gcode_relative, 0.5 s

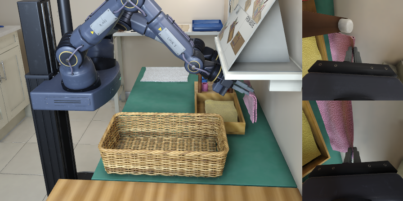R 724 -256 156, 88 0 -48, 48 0 88, 5. L 725 -73 157, 87 1 -48, 48 1 88, 5. Base. Camera 536 -1430 611, -13 91 -39, 99 13 -4

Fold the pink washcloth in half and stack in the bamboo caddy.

T1 G91 G1 X-34.9 Y-0.4 Z-12.2 A-0.3 B7.4 C0.0 S6.8
T2 G91 G1 X-34.2 Y-0.8 Z-12.1 A0.1 B7.0 C-0.1 S7.0
